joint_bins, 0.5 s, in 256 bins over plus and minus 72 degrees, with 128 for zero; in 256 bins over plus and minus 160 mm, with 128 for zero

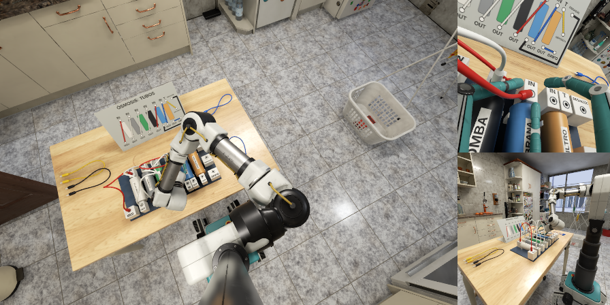R joints 91 -14 -130 103 -142 102 54, 506 54 96, 87 -21 -45, -23 -97 2, 38, tips 0 -24 200, 21 13 200, -22 16 200. Torso joints 383. Base. Camera 45 -28 1123, 32 -16 -93, -44 -90 0

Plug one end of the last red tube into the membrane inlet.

127 125 130 129 130 131 129 0 128 147 122 105 114 118 156 115 118 128 128 128 128
